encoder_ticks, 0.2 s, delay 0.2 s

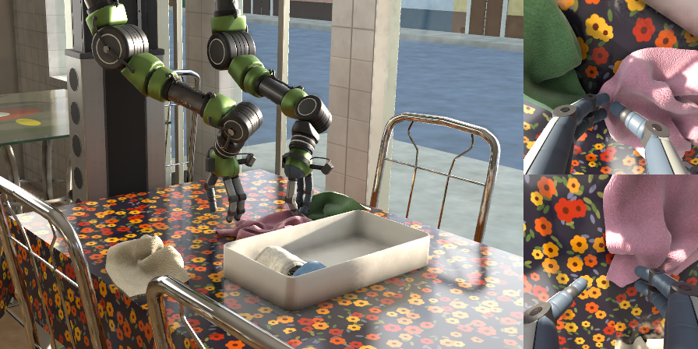R joints -32 20 51 19 -106 29, 410 29 833, 0 0 -100, 100 5 0, 66, tips 0 -42 145, 12 41 147, -12 41 147. L joints 6 1 74 41 -66 95, 477 198 823, 0 0 -100, 43 -90 0, 1, tips 0 8 146, 12 -10 147, -12 -11 145. Torso joints 804. Base. Camera 1882 -880 1391, -79 55 -26, 57 82 2
1679,2270,2632,2264,842,2377,66,0,-42,145,12,41,147,-12,41,147,2119,2061,2890,2519,1297,3128,1,0,8,146,12,-10,147,-12,-11,145,804,0,0,2048

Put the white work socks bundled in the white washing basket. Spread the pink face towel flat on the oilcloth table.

1679,2262,2655,2266,828,2382,66,0,-42,145,12,42,146,-12,41,147,2119,2059,2902,2516,1289,3136,0,0,-20,129,12,14,135,-12,7,137,804,0,0,2048
